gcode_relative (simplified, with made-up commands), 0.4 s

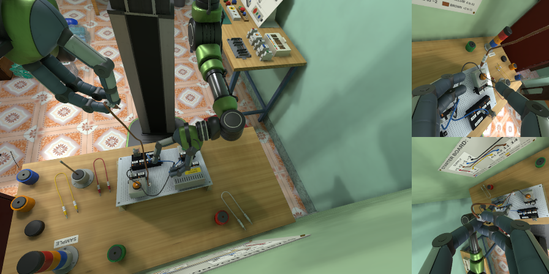R 522 19 559, 19 58 -79, -4 -80 -59, 0, tips 0 -6 145, 12 10 146, -12 1 144. L 508 90 239, 45 -62 -65, -40 -78 47, 49, tips 0 34 146, 12 -33 147, -12 -31 147. Base. Camera 733 119 801, -49 16 -86, 9 99 13

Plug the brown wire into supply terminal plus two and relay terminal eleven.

T1 M100 (thumb) 0.0 -1.4 1.0
T1 M100 (index) 0.0 -1.1 -1.0
T2 G91 G1 X6.1 Y-3.3 Z-1.2 A-0.9 B6.4 C1.7 S20.6
T2 M100 (thumb) 0.0 -9.1 0.1
T2 M100 (index) 0.0 10.8 0.1
T2 M100 (middle) 0.0 6.8 0.1
